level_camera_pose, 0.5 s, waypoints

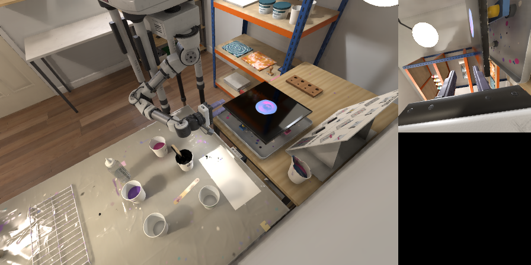R 54 619 627, 82 0 57, 2 100 -2, 40. Base. Camera 774, -7 79 61, 100 9 0
R513655407582500557502600498040 B500500500

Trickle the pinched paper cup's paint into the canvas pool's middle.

R525653391581512557508594468107
